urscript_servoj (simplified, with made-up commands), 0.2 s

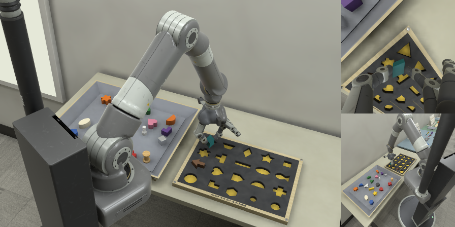R joints -8 45 2 104 -13 34 21, 602 85 880, 4 -1 -100, 95 -29 4, 26, tips 0 -25 176, 30 115 165, 0 24 178, -30 115 165. Torso joints 840. Base. Camera -369 -734 2042, 52 57 -64, 75 -66 2
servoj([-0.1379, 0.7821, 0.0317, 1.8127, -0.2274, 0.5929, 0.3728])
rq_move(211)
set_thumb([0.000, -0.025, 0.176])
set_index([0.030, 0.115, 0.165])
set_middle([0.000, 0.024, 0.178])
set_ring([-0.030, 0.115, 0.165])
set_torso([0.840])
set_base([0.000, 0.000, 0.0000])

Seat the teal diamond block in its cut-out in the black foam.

servoj([-0.1087, 0.7763, 0.0254, 1.7711, -0.2289, 0.6485, 0.3521])
rq_move(236)
set_thumb([0.000, -0.019, 0.174])
set_index([0.030, 0.108, 0.170])
set_middle([0.000, 0.015, 0.175])
set_ring([-0.030, 0.108, 0.170])
set_base([0.000, 0.000, 0.0002])
